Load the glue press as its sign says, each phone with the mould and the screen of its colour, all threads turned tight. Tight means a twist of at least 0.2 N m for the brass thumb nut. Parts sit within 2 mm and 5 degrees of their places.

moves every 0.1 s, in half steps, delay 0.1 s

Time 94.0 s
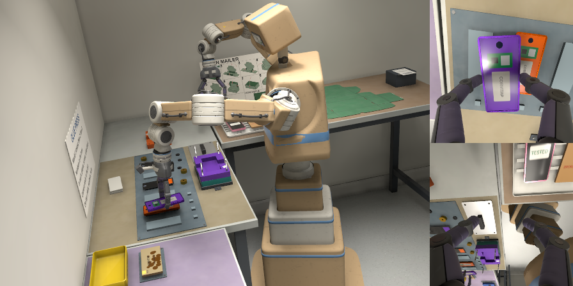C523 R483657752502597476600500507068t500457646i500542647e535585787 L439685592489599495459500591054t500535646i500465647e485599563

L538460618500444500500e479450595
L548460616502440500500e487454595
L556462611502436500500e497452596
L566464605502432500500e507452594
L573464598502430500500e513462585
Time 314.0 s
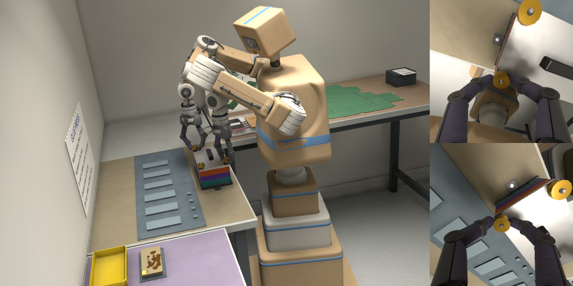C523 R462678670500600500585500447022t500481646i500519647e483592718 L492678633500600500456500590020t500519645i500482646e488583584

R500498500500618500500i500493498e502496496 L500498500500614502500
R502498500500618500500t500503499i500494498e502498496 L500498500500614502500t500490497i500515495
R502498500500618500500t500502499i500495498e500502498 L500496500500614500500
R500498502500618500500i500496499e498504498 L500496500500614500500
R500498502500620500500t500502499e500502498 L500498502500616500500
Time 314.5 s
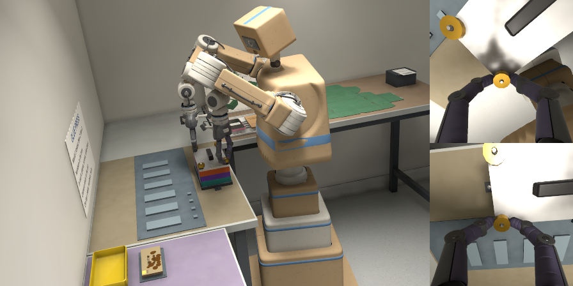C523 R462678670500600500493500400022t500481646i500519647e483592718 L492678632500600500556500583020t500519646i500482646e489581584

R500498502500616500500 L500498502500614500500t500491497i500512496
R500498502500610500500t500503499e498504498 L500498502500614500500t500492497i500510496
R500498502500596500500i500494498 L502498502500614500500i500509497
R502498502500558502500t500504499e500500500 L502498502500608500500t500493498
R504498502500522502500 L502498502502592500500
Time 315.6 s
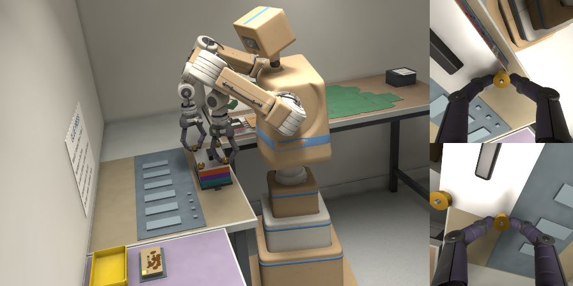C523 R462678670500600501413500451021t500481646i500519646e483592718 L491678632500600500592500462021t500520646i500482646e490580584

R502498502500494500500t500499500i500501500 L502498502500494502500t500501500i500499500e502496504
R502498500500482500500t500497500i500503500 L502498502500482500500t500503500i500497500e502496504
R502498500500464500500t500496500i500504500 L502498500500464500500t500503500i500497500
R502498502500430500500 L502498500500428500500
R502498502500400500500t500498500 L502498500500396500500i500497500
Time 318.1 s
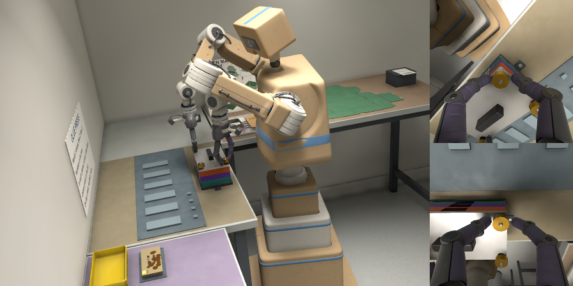C523 R461678670500600501466500594030t500476646i500523647e492581712 L491678632500600500463500407030t500524646i500477646e486586583

R502498502500382500500e498502500 L502496502500376500500
R502498500500386500500 L502498500500380500500
R502498500500394500500 L502498500500388500500
R502496502500408500500 L502498500500404500500
R502496502500442500500 L502496502500440500500
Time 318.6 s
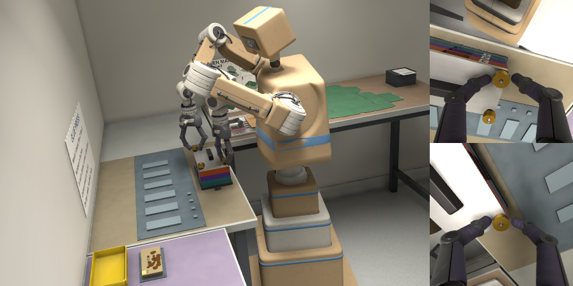C523 R461678670500600501405500531030t500476646i500523647e493580711 L491678632500600500555500416030t500524646i500477646e485587583

L502498502
hold
hold
Rt500505500i500495500 Lt500496500i500504500
R502498500498502500500t500507498i500490497 L504498500500502500500
R502498500498508500500t500504500i500495500 L504496500500508500500t500496500i500504500
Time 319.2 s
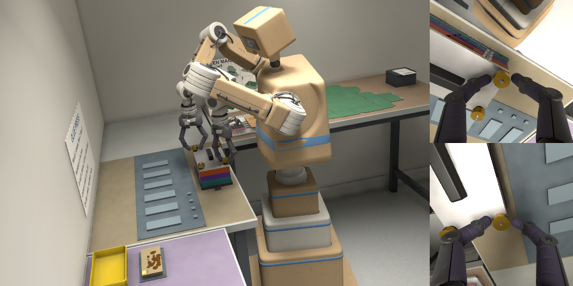C523 R461678670500600501401500515026t500479646i500521647e494579711 L491678632500600500568500427027t500522646i500478646e485588583

R502498502500520500500t500508497i500489496 L502496500500518500500t500495499i500508498
R502498502500556500500t500511496i500485495 L502498502500554500500t500489496i500517494e504494500
R502498500500594500500t500510496i500487495 L502498502500592500500t500488495i500519492
R502496500500616500500t500510497i500488496 L502498502500614500500t500489496i500516494
R502496500500618500500t500509497i500489496 L502498500500614500500t500491497i500514495
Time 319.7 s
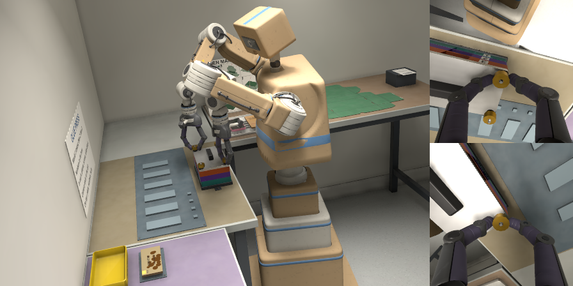C523 R462678670500600500420500560019t500481645i500517646e491581713 L491678632500600500527500404018t500518645i500482646e485587583

R502498500500620500500i500490497 L502496500500616500500t500492498i500513496e504494500
R500498502500620500500t500508498i500491497 L502496500500616502500i500512496
R500496502500622502500t500507498 L504498500500618502500t500493498i500512496
R500498502502618502500i500492498 L502498500500614500500t500494498i500510497
R502498502502620500500t500506498i500494498 L502498500498618500500t500496499i500508498e504492502
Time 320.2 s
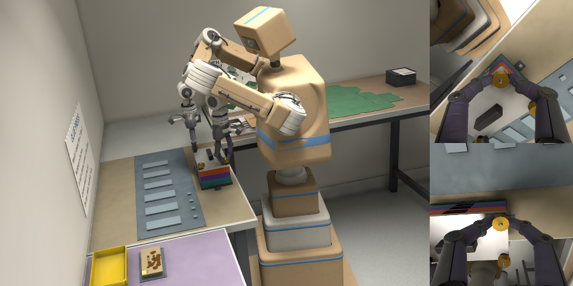C523 R462678670500600500515500599019t500481646i500517646e487587716 L491678632500600501430500429019t500518646i500482646e486586583

R502498502500620500500i500495498 L502498500498618500500t500497499i500506498
R502498502500620500500t500504499i500496499 L504498500500616500500t500498499i500506498
R502498502500620500500i500497499 L502498498500616500500t500498499i500504498
R502498502500618500500e490516501 L502498498500614502500t500498499i500503499e504494500
R502498500500618500500e498504498 L502498500500614502500t500497499i500505499
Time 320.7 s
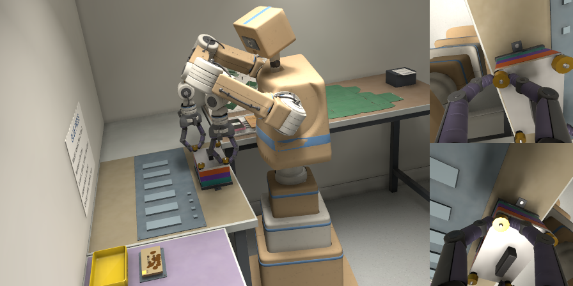C523 R461678670500600500590500543020t500481646i500518646e483592718 L491678632501600500401501516020t500519646i500481646e487585583

R502498500500618500500t500503499e502498496 L502498500500616500500t500495498i500508497
R502498502500620500500e500502496 L502498500500618500500t500493498i500510497
R502498502500618500500t500502499i500496499e500502498 L502498500500614502500i500509497
R502498500500618500500i500495499e498504498 L502498500500614502500
R502498500500620500500t500503499e500502496 L502498500500614500500t500494498
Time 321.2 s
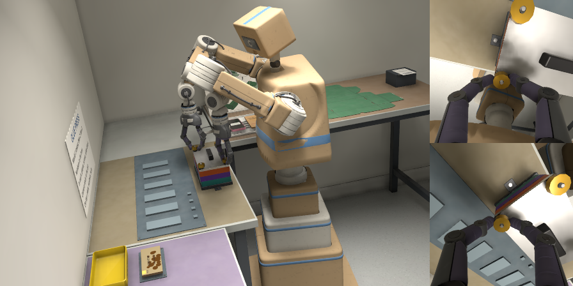C523 R462678670500600500574500433021t500482646i500519646e483592718 L491678632500600500474500597020t500519646i500482646e488582584

R502498500500620500500i500493498e498504498 L502498500500616500500i500507498
R502498502500620500500e500500498 L502498500500618500500
R500498502500620500500e500500498 L502498500500616502500t500495498
R500498502500622500500i500494498e498504500 L502498500500616502500i500506498
R502498502500616500500e500500498 L502498500500614500500
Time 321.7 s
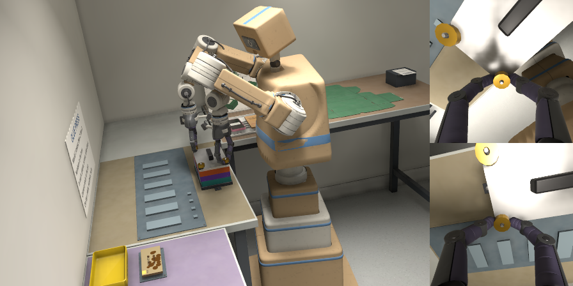C523 R462678670500600500474500403020t500482646i500519646e483592718 L491678632500600500571500570020t500519646i500482646e489581584

R502498502500610500500 L502498500498616500500t500494498i500507498
R502498502500596500500 L502498500500614500500t500493498i500508498
R500498502500558500500 L502498500500606500500e504496500
L502498500500592500500
L502498500500558500500t500494498
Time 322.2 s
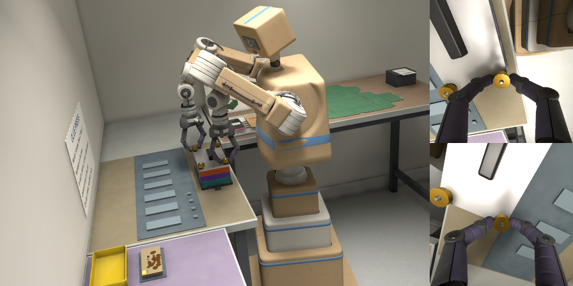C523 R461678670500600500414500448020t500481646i500519646e482594718 L492678632500600500598500479020t500519646i500482646e490580585

Rt500504499i500493498 Lt500495498i500507497
Li500506498
Rt500505499 Lt500496499
Rt500504499i500495499 Lt500497499i500504499
R502496502500498502500t500501500i500498500 L502498500500498502500t500499500i500502500
R502496502500494502500t500499500i500501500 L502498500500494502500t500501500i500499500
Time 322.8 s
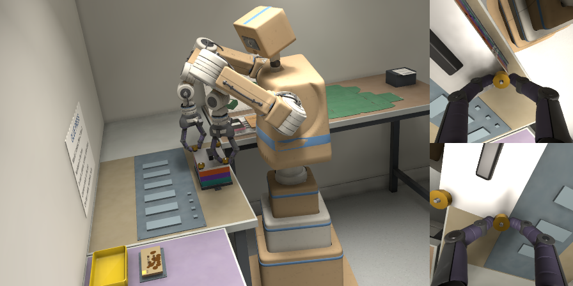C523 R461678670500600500414500448020t500481646i500519646e482594718 L492678632500600500593500463020t500519646i500482646e490580585

R502498502500482500500t500496500i500503500e504492498 L502498500500482500500t500503500i500497500
R502498502500464500500i500504500 L502498500500464500500t500503500i500496500
R504498500500430500500t500497500 L502498500500428500500i500497500
R504498500500400500500t500498500 L502498500500396500500t500502500
R502498502500388500500e514480493 L502496502500382500500i500499500e498504498
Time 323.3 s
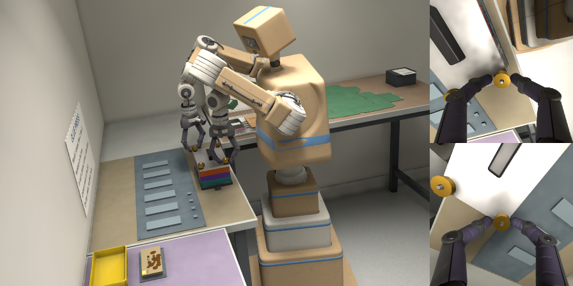C523 R461678670500600500439500420029t500477646i500523647e483591718 L491678632500600500600500501028t500522646i500478646e489581584

R502498502500382500500 L502496502500378500500i500499500
R502496500500382500500 L502498502500376500500t500501500
R502496500500384500500 L502498500500378500500e494506496
R502498500500382500500 L502498500500376500500
R504498502500384500500e517480489 L502498502500376500500
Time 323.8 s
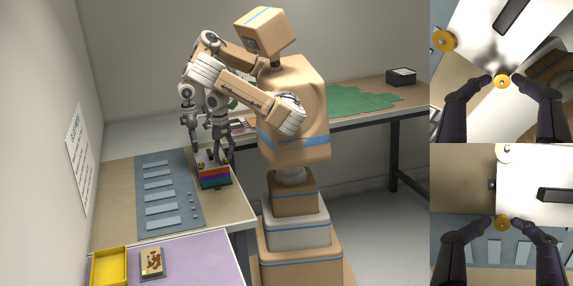C523 R461678670500600500539500408030t500476646i500523647e487586716 L491678632500600500545500589030t500524646i500477647e489582584

R502498502500382500500 L502498502500376500500
R502496502500382500500 L504498500500376500500e496504496
R502496500500384500500 L504498500500378500500
R504496500500384500500 L502498502500378500500
R502498500500384500500e502500496 L502498502500378500500
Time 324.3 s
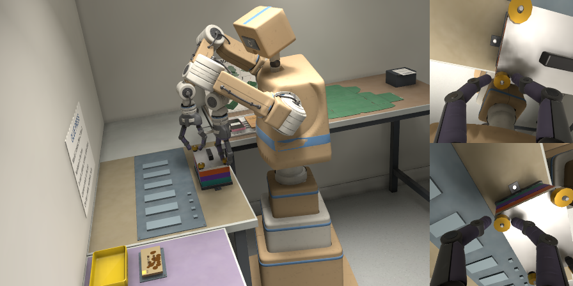C523 R462678670500600500599500490030t500476646i500523647e492581712 L492678632500600500439500579030t500524646i500477647e487584583

R502498502500386500500 L502496500500378500500
R502498502500382500500e496506502 L502498500500376500500e498504498
R502498502500384500500e494506504 L502498500500378500500
R502498500498384500500 L502498502500378500500
R502498500500384500500e498502498 L502498502500378500500
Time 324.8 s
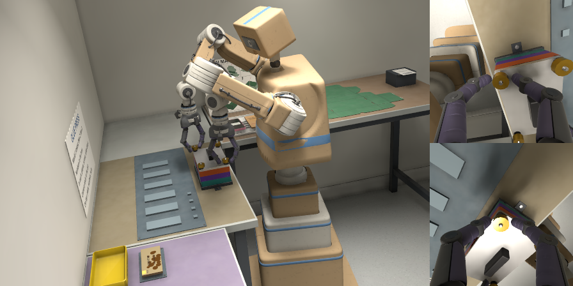C523 R461678670500600500558500581030t500476646i500523647e492581713 L491678632500600501402500481030t500524646i500477647e486585583

R502498500500384500500e494506500 L502498500500378498500
R502498502500384500500 L502498500500378498500
R502496502500384500500e502500498 L502498502500378500500
R504496502500384500500e496504502 L504496502500378500500
R502498502500382500500e496504500 L504496502500376500500
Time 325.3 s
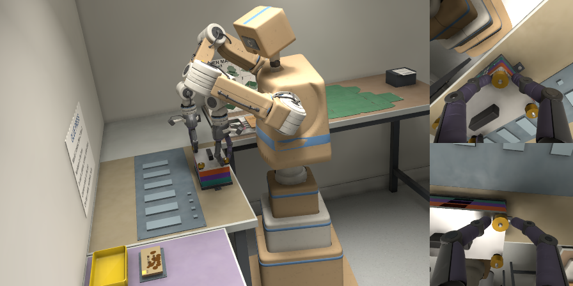C523 R461678670500600501468500595030t500476646i500523647e492580712 L491678632500600500463500407030t500524646i500477647e485586583

R502498500500384500500e498502498 L502498500500378500500
R502498500500394500500 L502498500500390500500
R502498500500406500500 L502498500500402500500e500502498
R502498502500444500500 L502498502500440500500
hold
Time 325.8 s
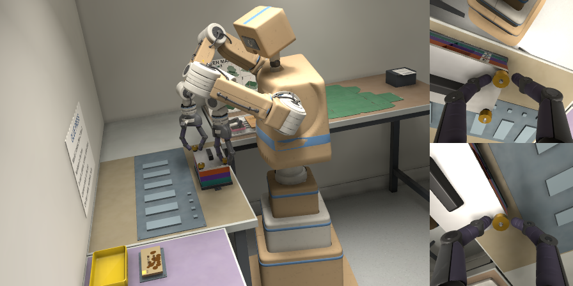C523 R461678670500600501403500526030t500476646i500523647e493580711 L491678632500600500560500420030t500524646i500477647e485587583

L502496502500496500500
R502498500500500500500 L502498500
hold
hold
hold
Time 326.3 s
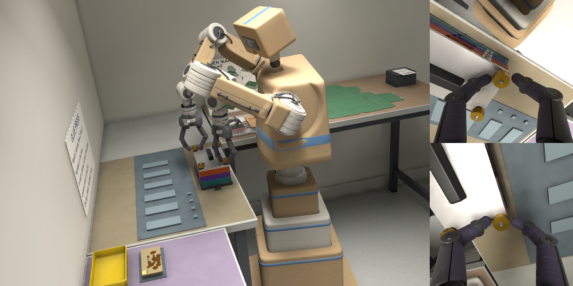C523 R461678670500600501401500517030t500476646i500523647e493580711 L491678632500600500568500427030t500524646i500477647e485587583

Rt500503499i500496499 L502498502500502500500t500495500i500505500
R502496502500502500500t500512496i500483494 L502498502500504500500
R502496502500508500500t500504499i500494498 L502498502500508500500
R502498502498520500500t500511496i500483494 L504496500500518500500t500495499i500508498
R502498502498556500500t500516494i500477490 L504496500500554500500t500491497i500514495
R502498502500594500500 L502498500500592502500
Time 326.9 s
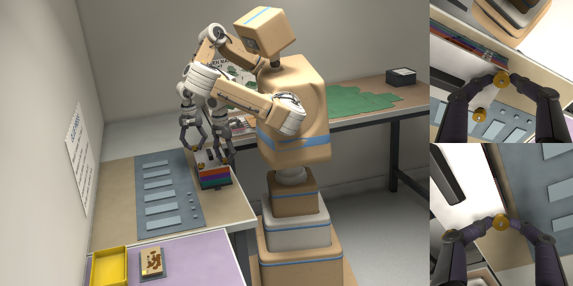C523 R461678670500600500404500528019t500481645i500517645e492580712 L491678632500600500560500420021t500519646i500481647e485587583

R502496500500616500500i500479491 L502498502500612502500
R502496500500618502500t500514495i500480492 L502498500500614500500t500495498i500510497e504494502
R502498502500618500500t500513495i500482493 L502498500498614500500t500496499i500509498
R502498502500618500500i500483493 L502496500500614500500i500508498
R500498502500616500500t500512496i500484494 L502498500500614500500t500497499i500507498
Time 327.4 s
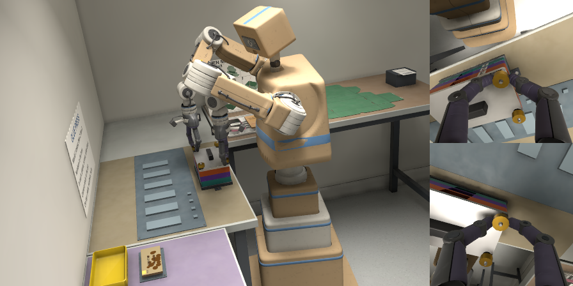C523 R462678670500600500466500594018t500481645i500516645e488584715 L491678632500600500473500404019t500518645i500482647e486586583

R500498500502618500500t500511496i500486494 L502498500500614500500t500497499i500506498e504496502
R500498502502618500500i500486495 L502498500498616502500t500498499i500505498
R500498502500620500500t500510496i500487495 L502498500500618502500t500499500i500504499
R500498502500620502500t500510497 L502498500500616500500i500503499
R500498502502620500500i500488496e490518503 L502498500500614500500i500504499e504494502
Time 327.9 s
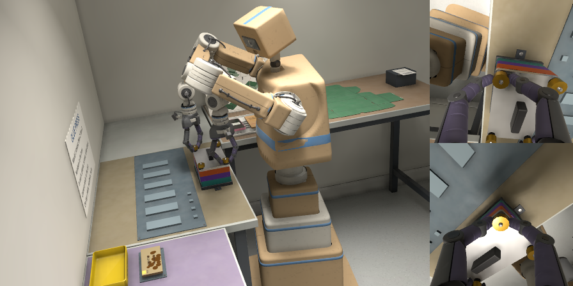C523 R462678670500600499574500568019t500481645i500517645e483591718 L491678632500600501401500485021t500519646i500481647e486585583

R500498504500618500500t500509497e498504498 L502498500500614502500
R500498504500620500500 L502498500500618502500
R502498504500618500500t500507498i500488496e500502498 L502498502500616500500
R502498504502620500500i500489496e502498498 L502498502498616500500i500503499
R502498504502620500500t500506498i500490496e502498496 L502498502500616502500t500499499i500502499
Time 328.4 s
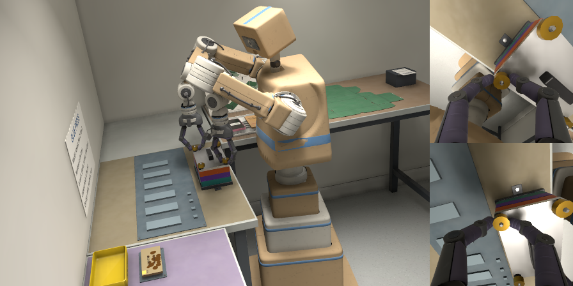C523 R462678670500600500594500467019t500482645i500518646e483592718 L491679632501600500438500578021t500519646i500482647e487583584

R502498506500618500500i500491497e500500498 L502498502500614502500
R502498504500620500500t500505498i500491497e500500500 L502498502500618500500
R502498504500620500500e500500498 L504498502500616500500t500496499i500505499
R504498504500620500500e500502498 L504498502500616500500t500492498i500509497
R504498504500618500500e500502498 L504496500500614500500t500491497i500511496
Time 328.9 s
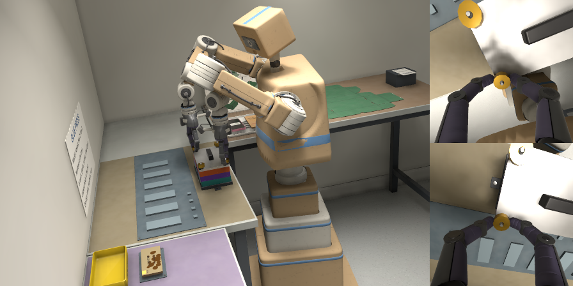C523 R461678670500600500525500403020t500482645i500518646e483592718 L491679632500600500527500596021t500520646i500482646e488582584

R504498504500618500500i500489496e500500498 L502496500500614500500t500492498i500510497
R504498502500614500500 L502498500500614502500t500494498i500509497
R504498502500608500500e494510498 L502498500500616502500t500495499i500507498
R502498502500594500500e500500498 L502498500500614500500i500506498
R504498502500558500500t500506498i500488496 L502498498498606500500t500496499i500505499
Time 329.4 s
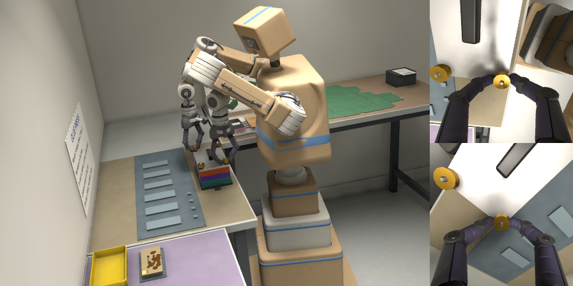C523 R461678670500600500423500436020t500482645i500518646e482593718 L491679633500600500599500515020t500519646i500482646e489581585

L502498498500592500500t500497499i500504499e506494502
L502498500500556500500i500503499
Lt500498499i500503499
Li500502499
L502498500500500500500
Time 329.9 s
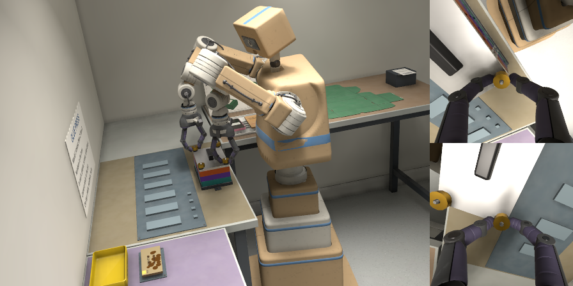C523 R461678670500600500413500450019t500482645i500518646e482593718 L492679632500600500592500462021t500520646i500481647e490579585

Li500503499
Lt500496499i500506499
Rt500505498i500491497
R502498502500498500500t500502499i500497499 L502496500500498502500t500499500i500502500
R502498502500492500500t500499500i500501500 L502498500500494502500t500501500i500498500
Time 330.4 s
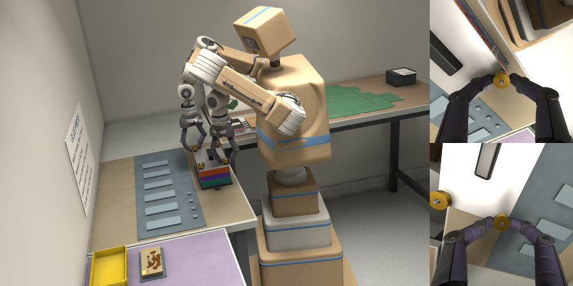C523 R461678670500600500413500450020t500482645i500518646e482593718 L491678632500600500593500462021t500520646i500482647e490579585

R502498502500480500500t500497500i500503500 L502498500500482500500t500504500i500496500
R502498500500464500500t500497500 L502498500500464498500i500496500
R502498500500432500500e510486491 L502498500500428500500
R502498500500400500500t500498500i500501500 L502498500500396500500i500498500
R504496502500386500500i500502500 L502498500500382500500i500498500
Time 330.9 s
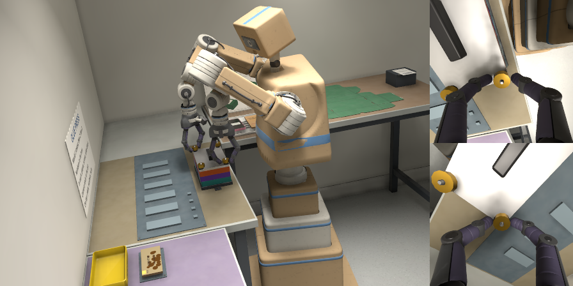C523 R461678670500600500446500416026t500478645i500521646e484590717 L491679632500600500599500510029t500523646i500478647e490580584

R504496502500382500500t500498501e516478491 L502498502500376500500e496506500
R502498500500382500500 L502498502500376500500
R502498500500384500500 L502498500500378500500
R502498500500382500500 L502498500500376500500
R502496500500382500500i500500501e517480487 L502498502500376500500e496504498
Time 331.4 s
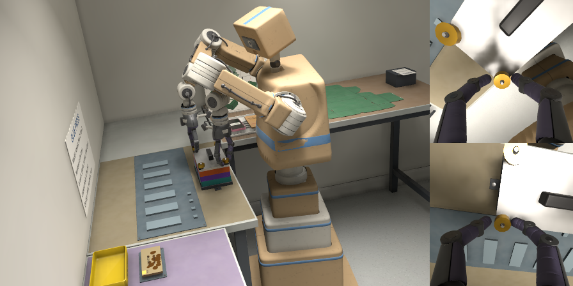C523 R461678670500600500548500412030t500476646i500523646e488585715 L491679632500600500534500594030t500524646i500476647e488582584

R504498502500382500500 L502496502500378500500
R502498502500384500500 L502496500500380500500
R502498502500382500500 L502498500500378500500
R502496500500384500500e502498496 L502500500500378500500e496506500
R502496500500384500500 L502498502500378500500
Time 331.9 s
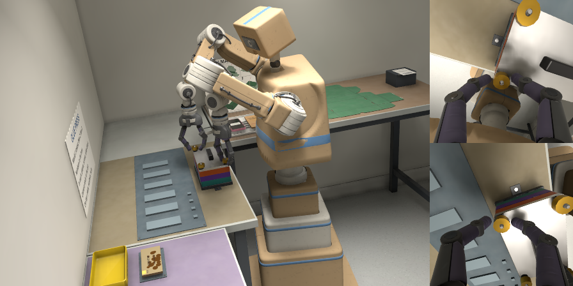C523 R462678670500600500600500500030t500476646i500523647e492581713 L491679632500600500431500573030t500523646i500476647e487584583

R502498500498382500500e496504502 L504496502500376500500
R502498502500382500500e494506504 L504498502500376500500
R502498502500384500500 L502498500500378498500
R502498500500380500500e500500496 L502498500500376498500
R504498500500382500500e498504500 L502498500500378500500
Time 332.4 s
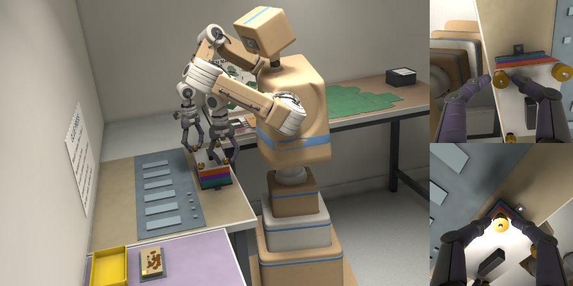C523 R461678670500600500557500582030t500476646i500523647e492581713 L491679632500600500402500480030t500523646i500476647e486585583

R502498502500384500500e498504500 L502498502500380500500
R502496502500382500500e498502500 L502498502500376500500
R502496500500382500500e496502500 L502498500500376500500t500501500
R502498500500384500500 L504498500500380500500
R502498502500382500500e500502498 L502498502500386500500e498504500
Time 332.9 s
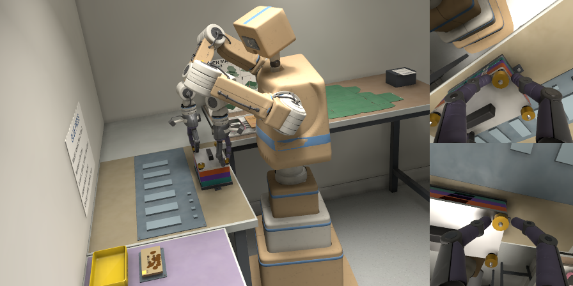C523 R462678670500600500457500590030t500476646i500523647e491581713 L491679632500600500473500404030t500524646i500476647e485586583

R502498502500382500500e496506504 L502498502500402500500
R502498502498392500500 L502496502500442500500
R502498500500408500500 L502498500500478500500
R502496500500442500500 L502498500
R502496500500478500500
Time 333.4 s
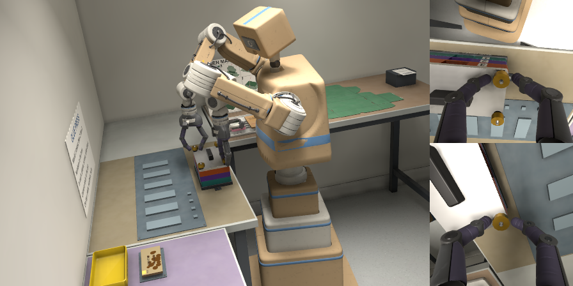C523 R462678670500600500401500516030t500476646i500523647e493580711 L491679632500600500530500405031t500524646i500476647e485587583

hold
hold
hold
Rt500505500i500494500 Lt500495500i500505500
R502498502500502500500 L502498502500504500500
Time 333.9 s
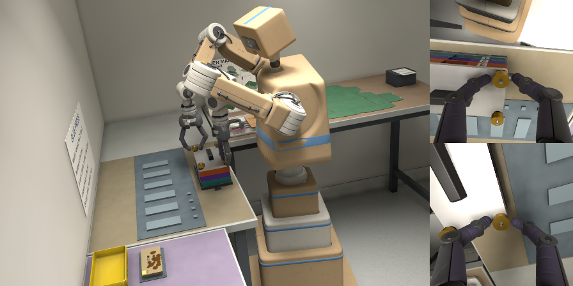C523 R461678670500600500401500514028t500477646i500522647e493580711 L491679632500600500530500405030t500523646i500477647e485587583

R502498502500508500500t500505500i500494500 L502498502500508500500t500495500i500505500
R502498502500520500500i500494500 L502498500500518500500t500495500i500505500
R502498500500556500500t500506498i500492497 L502498500500552500500t500498499i500502499
R502498500500594500500t500516493i500477489 L502498502500588500500t500489496i500517494
R502498500500614500500t500525487i500465479 L502498502500606500500t500479490i500531484e504494502
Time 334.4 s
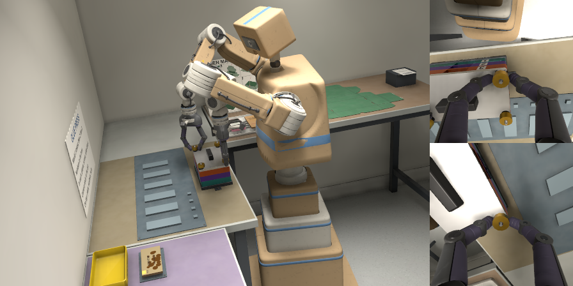C523 R461678670500600501409500542020t500481646i500517647e492581712 L491679632500600500503500400022t500519646i500480647e485587583

R502496500500618502500t500528486i500462477 L502498500500610500500t500473486i500539477
R502496502500618502500 L504496500500610502500
R502496502500620502500 L504496500498614500500t500474487i500538478
R500496502500618500500 L506496498498612500500e504492502
R500496502500618500500 L504496498500610500500
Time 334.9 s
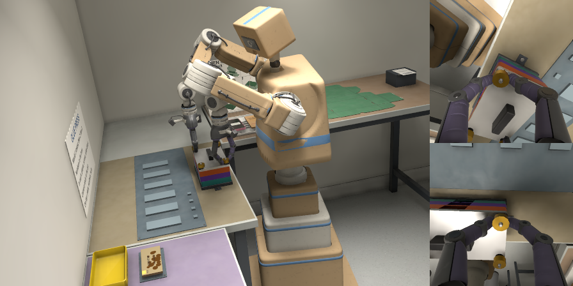C523 R462679670500600500494500600017t500482646i500516646e487586716 L491679633500600500417500445018t500517645i500482646e486586583

R500496502500618500500 L504496496500610500500
R500496502502620500500 L504496496498612502500
R500496504502620500500 L502496496498612502500e506492502
R500496504502618502500e492514502 L502496496498610502500
R500496504502618502500e498504500 L500496494500610500500
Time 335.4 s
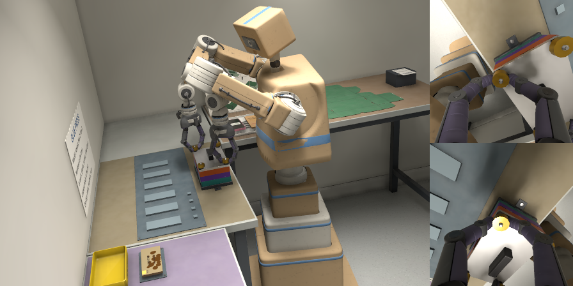C523 R462679670500600500585500553017t500482646i500516646e483592718 L492679633500600501409500541018t500517645i500482646e487584584

R500496504500618500500e500498500 L500496494500610500500
R500496506500620500500e498502504 L498496496500610502500
R500496506500618500500e500500500 L498496496498608502500
R502496506502620500500e500502498 L498496496500602502500
R502496506502618500500e502498498 L496496498500586502500
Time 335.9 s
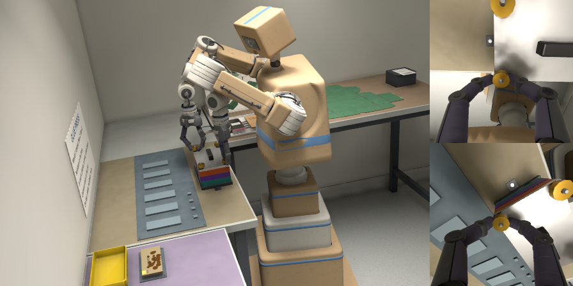C523 R462679670500600500581500441017t500482645i500516646e483593718 L492679633501600500493500600018t500517645i500483646e488583584

R502496506500620500500e500500500 L496496498500554502500
R502496506500620500500e500500500
R504496506500610498500e500500500
R504496504500592500500e502496498
R504496504500558500500
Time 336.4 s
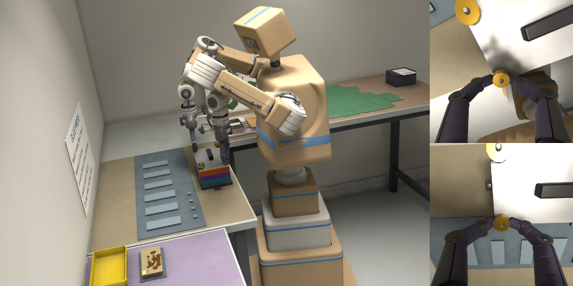C523 R461679670500600500502500400017t500483645i500517646e483593718 L492679632501600500518500598018t500517645i500483646e488582584

R504496504500522500500
hold
hold
hold
hold
